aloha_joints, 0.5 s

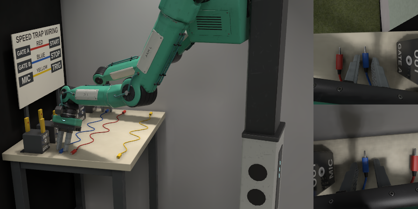R joints 39 -3 5 33 -29 -65 82, 718 -304 17, 14 -37 -92, -95 -30 -3, 31. L joints 25 -2 -19 57 -15 -87 109, 616 208 18, 3 37 -93, 100 -1 3, 23. Torso joints 930. Base. Camera -343 1430 633, 39 -87 -28, -91 -41 -1
[0.439, -0.029, -0.324, 1.000, -0.264, -1.512, 1.894, 0.21, 0.686, -0.053, 0.081, 0.578, -0.510, -1.143, 1.425, 0.28, 0.930, 0.000, 0.000, 0.000]

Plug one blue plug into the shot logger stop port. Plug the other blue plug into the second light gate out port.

[0.440, -0.028, -0.324, 0.992, -0.264, -1.504, 1.892, 0.21, 0.691, -0.052, 0.081, 0.565, -0.511, -1.136, 1.428, 0.21, 0.930, 0.000, 0.000, 0.000]
